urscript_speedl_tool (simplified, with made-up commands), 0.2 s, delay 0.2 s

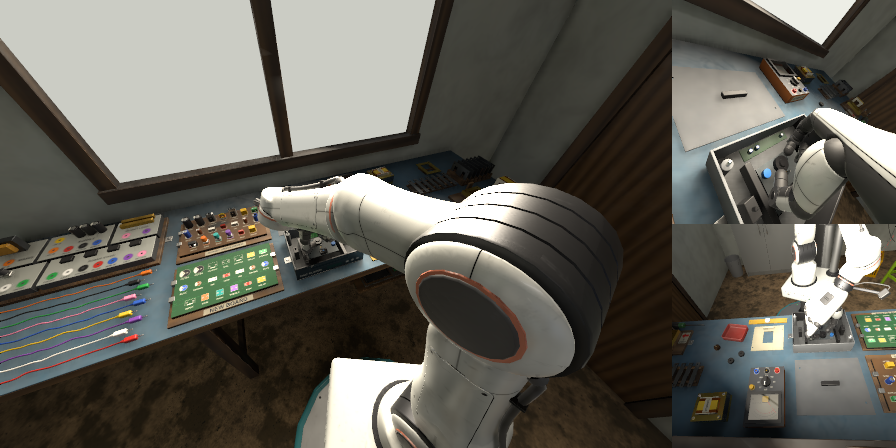R -56 583 484, 0 100 0, 63 0 78, 15, tips 24 41 154, 24 93 156, 9 62 104, -14 58 91, -31 57 81. Base. Head 4 45. Camera 606, 0 71 70, 100 0 0

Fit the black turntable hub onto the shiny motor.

speedl(in_tool([0.003, 0.000, -0.003, 0.00, 0.00, 0.00]), a=5)
rq_move(227)
set_thumb([0.000, 0.000, 0.000])
set_index([0.000, 0.000, 0.000])
set_middle([0.000, 0.000, 0.000])
set_ring([0.000, -0.003, 0.005])
set_little([0.005, -0.007, 0.009])
set_base([0.000, 0.000, 0.00])
set_head([0.00, 0.00])
